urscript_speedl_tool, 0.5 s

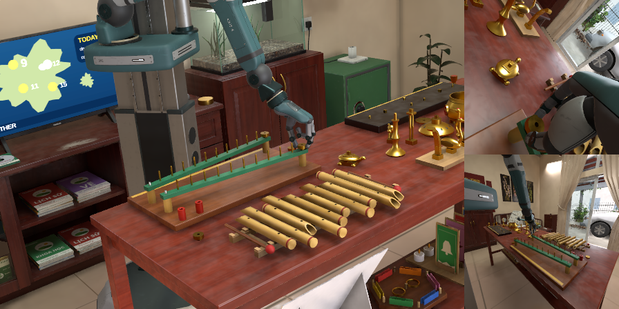R 140 680 1813, 0 100 0, 88 0 -47, 10, tips 13 29 124, 17 65 125, 7 44 70. Base. Camera 1551, -4 36 93, 100 10 0

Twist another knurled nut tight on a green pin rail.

speedl(in_tool([0.000, 0.000, 0.000, 0.00, 0.00, 0.00]), a=5)
rq_move(208)
set_thumb([-0.013, -0.034, 0.007])
set_index([0.005, 0.033, 0.006])
set_middle([0.000, 0.000, 0.000])
set_base([0.000, 0.000, 0.000])
